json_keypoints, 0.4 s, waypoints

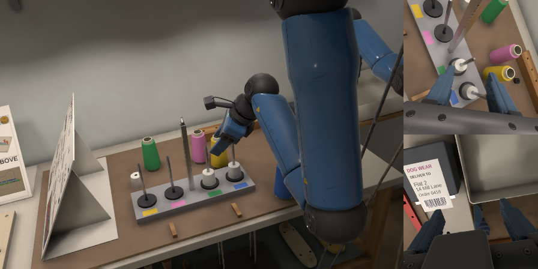R 577 -251 160, 0 0 -100, 0 -100 0, 94. L 372 287 185, 49 35 -80, 81 -53 26, 52. Base. Camera -410 529 694, 84 -21 -51, -30 -95 -10
{"right": {"points": [576.7, -251.1, 279.8, 576.7, -194.1, 159.8, 576.7, -308.1, 159.8]}, "left": {"points": [312.7, 244.4, 280.9, 400.8, 267.8, 194.8, 342.3, 305.9, 175.8]}, "base": [0.0, 0.0, 0.000]}

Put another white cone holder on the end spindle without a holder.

{"right": {"points": [577.5, -251.0, 279.6, 577.4, -194.0, 159.6, 577.4, -308.0, 159.6]}, "left": {"points": [344.8, 269.7, 307.2, 435.4, 306.6, 228.8, 375.0, 300.4, 189.4]}, "base": [-0.1, 0.1, 0.000]}
